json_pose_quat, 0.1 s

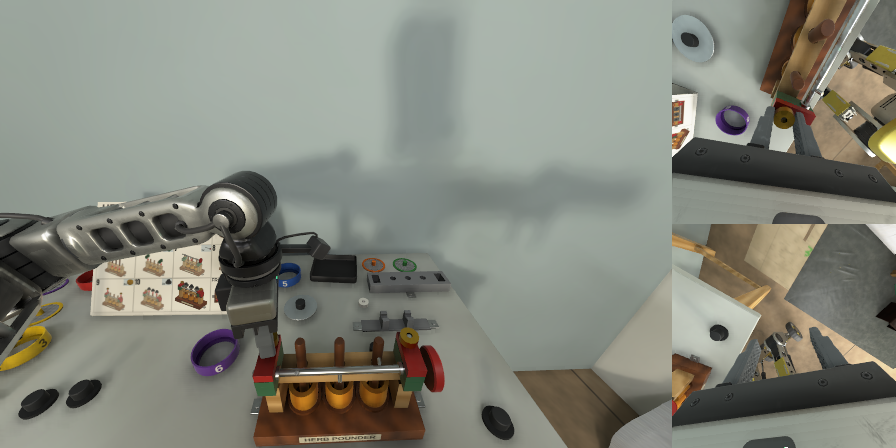R 319 -359 150, 0 0 -100, -48 -88 0, 69. L 319 178 184, 0 0 -100, -89 -46 0, 27. Base. Camera 129 24 478, 87 23 -44, 26 -97 0
{"right": {"position": [0.319, -0.359, 0.150], "rotation": [0.000, -0.969, 0.245, 0.002], "gripper": 0.069}, "left": {"position": [0.319, 0.178, 0.184], "rotation": [0.000, 0.854, -0.521, -0.001], "gripper": 0.027}, "base": [0.000, 0.000, 0.000]}

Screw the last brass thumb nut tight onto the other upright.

{"left": {"position": [0.319, 0.178, 0.185], "rotation": [0.000, 0.844, -0.536, -0.001], "gripper": 0.000}}
